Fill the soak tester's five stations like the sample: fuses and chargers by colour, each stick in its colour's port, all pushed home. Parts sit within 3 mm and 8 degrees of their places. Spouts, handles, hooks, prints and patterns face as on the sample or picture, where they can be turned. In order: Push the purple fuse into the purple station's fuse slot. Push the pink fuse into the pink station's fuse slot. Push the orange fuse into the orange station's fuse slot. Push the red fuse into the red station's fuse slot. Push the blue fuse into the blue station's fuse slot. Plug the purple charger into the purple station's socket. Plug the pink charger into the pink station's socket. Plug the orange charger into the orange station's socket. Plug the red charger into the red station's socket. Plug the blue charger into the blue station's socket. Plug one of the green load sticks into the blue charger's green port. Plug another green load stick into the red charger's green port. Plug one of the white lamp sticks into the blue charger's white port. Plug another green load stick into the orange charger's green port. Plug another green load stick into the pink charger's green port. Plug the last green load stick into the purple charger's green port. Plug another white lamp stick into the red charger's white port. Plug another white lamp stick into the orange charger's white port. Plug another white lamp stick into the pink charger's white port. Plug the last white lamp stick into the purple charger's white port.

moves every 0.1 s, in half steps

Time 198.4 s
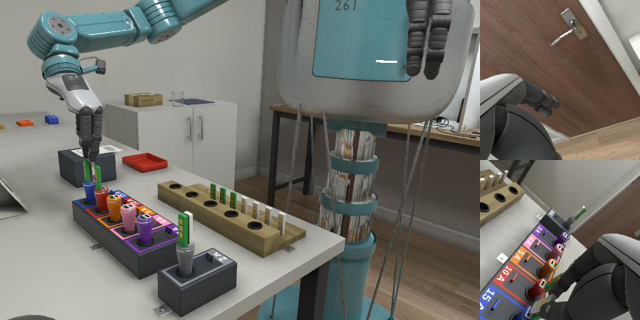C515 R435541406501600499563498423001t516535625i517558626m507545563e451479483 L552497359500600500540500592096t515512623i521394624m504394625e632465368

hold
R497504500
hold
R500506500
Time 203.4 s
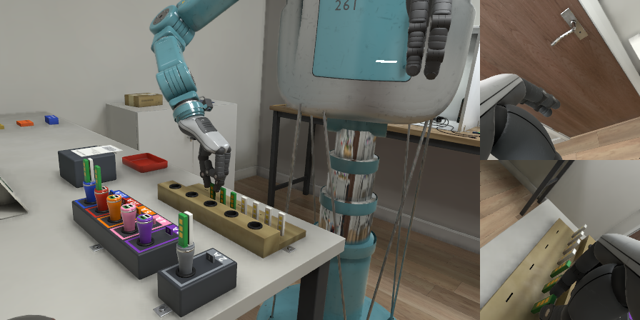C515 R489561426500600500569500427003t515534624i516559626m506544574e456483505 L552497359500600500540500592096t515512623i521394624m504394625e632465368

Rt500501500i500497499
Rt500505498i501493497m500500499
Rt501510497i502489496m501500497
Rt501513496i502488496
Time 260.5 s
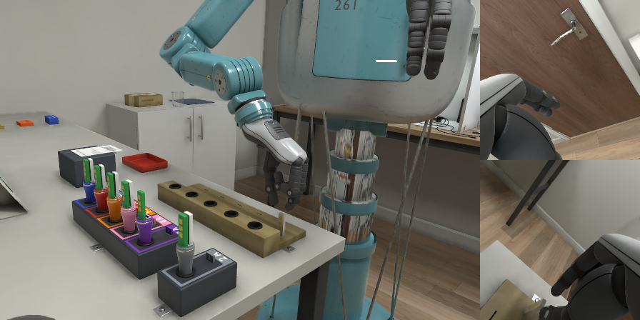C515 R520557393500600500568500427007t515531625i515563626m507543574e469498472 L552497359500600500540500592096t515512623i521394624m504394625e632465368

R500530500
R500518500
hold
hold
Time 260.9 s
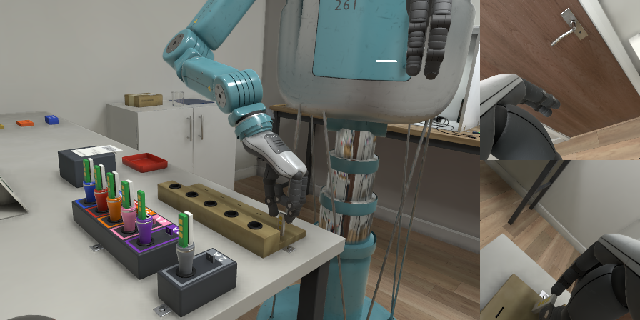C515 R520561393500600500569500427007t515531625i515563626m507543574e471499471 L552497359500600500540500592096t515512623i521394624m504394625e632465368

hold
Rt500506500i500495500
hold
Rt500506500i501494500
Rt500502499i500498499
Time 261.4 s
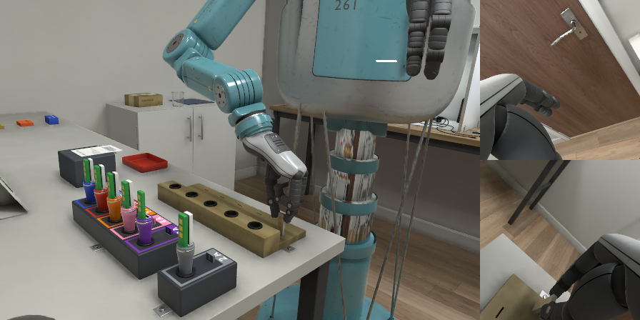C515 R520561393500600500569500427001t515535625i516560626m507543574e471499471 L552497359500600500540500592096t515512623i521394624m504394625e632465368

Rt501506498i501494498m500500499
Rt501511496i502490496m500500497
Rt501513496i502488496
Rt501512496m500500497
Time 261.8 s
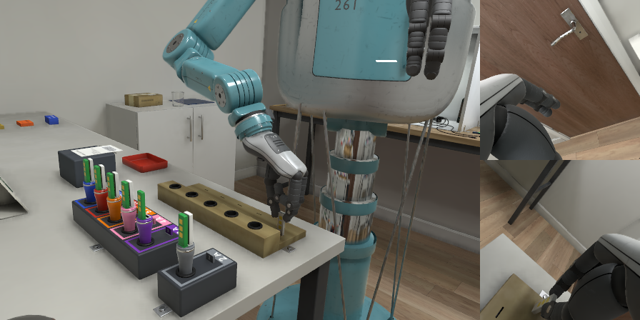C515 R520561393500600500569500427000t515536624i516559625m507544571e471499471 L552497359500600500540500592096t515512623i521394624m504394625e632465368

R500494500m500500497
R500480500m500500497
R500476500i502488496m500500497
hold
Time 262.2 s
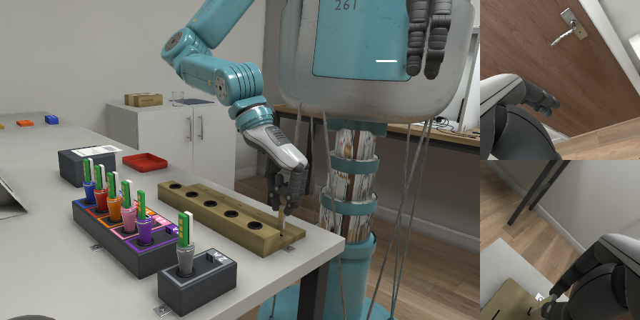C515 R521557393500600500569500427000t515536624i516559625m507544568e470498471 L552497359500600500540500592096t515512623i521394624m504394625e632465368

Rm500500497
hold
Rm500500497
R500496500
R496472498
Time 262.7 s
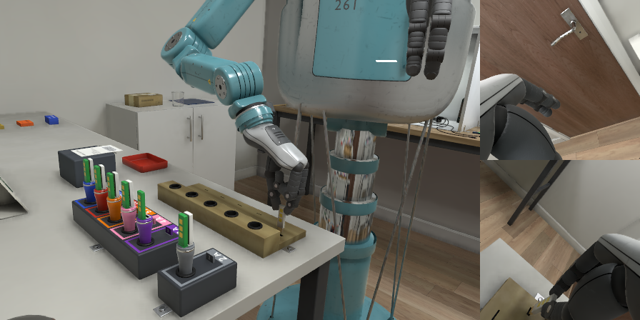C515 R521557393500600500569500427000t515536624i516559625m507544564e470498471 L552497359500600500540500592096t515512623i521394624m504394625e632465368

R486446495m500501499
R468428486
R446424477
R425436468
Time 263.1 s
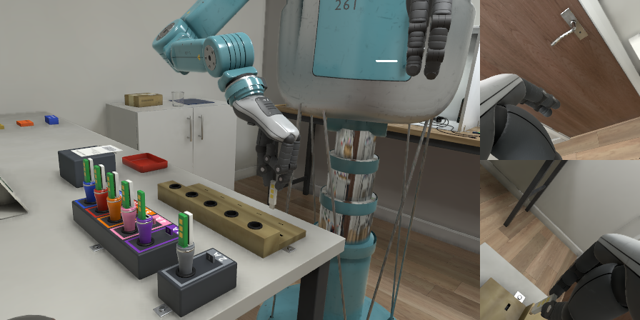C515 R514544390500600500569500427000t515536624i516559625m507545563e464493470 L552497359500600500540500592096t515512623i521394624m504394625e632465368

R411452463500502500500
R402468460
R401478458
R401488458
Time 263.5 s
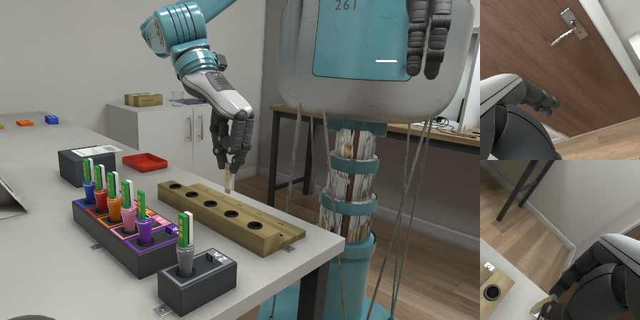C515 R494536382500600500568500427000t515536624i516559625m507545563e459485467 L552497359500600500540500592096t515512623i521394624m504394625e632465368

R403494459500502500500
R411500463
R422504468
R438508476
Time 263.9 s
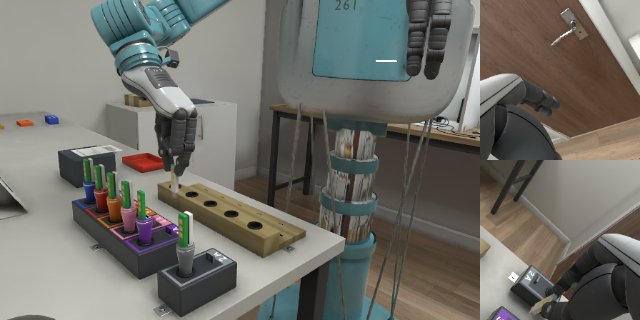C515 R476536374501600500568500426000t515536624i516559625m507545563e458482461 L552497359500600500540500592096t515512623i521394624m504394625e632465368

R451510481
R471512487
R484514492
R493518497
